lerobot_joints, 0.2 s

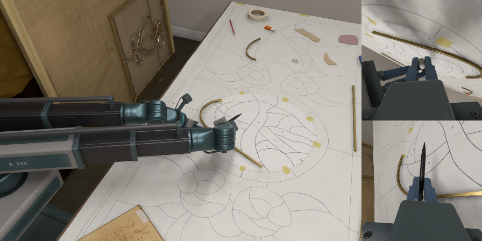R joints 62 129 129 54 -77 -26, 554 -711 65, 80 17 -57, -34 -66 -67, 9. L joints -65 169 200 -18 -39 -124, 500 -673 58, 51 -61 -61, 43 79 -44, 10. Torso joints 474. Camera -261 -882 881, 66 28 -70, 39 -92 0
{"right_j1.pos": 61.7, "right_j2.pos": 129.1, "right_j3.pos": 129.1, "right_j4.pos": 53.8, "right_j5.pos": -76.6, "right_j6.pos": -25.7, "right_grip.pos": 11, "left_j1.pos": -64.7, "left_j2.pos": 168.9, "left_j3.pos": 199.7, "left_j4.pos": -17.9, "left_j5.pos": -39.4, "left_j6.pos": -124.0, "left_grip.pos": 13, "t1.pos": 473.9}

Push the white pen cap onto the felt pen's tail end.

{"right_j1.pos": 61.7, "right_j2.pos": 129.1, "right_j3.pos": 129.1, "right_j4.pos": 53.8, "right_j5.pos": -76.6, "right_j6.pos": -25.7, "right_grip.pos": 0, "left_j1.pos": -64.4, "left_j2.pos": 171.0, "left_j3.pos": 201.8, "left_j4.pos": -17.5, "left_j5.pos": -39.3, "left_j6.pos": -124.4, "left_grip.pos": 0, "t1.pos": 473.9}
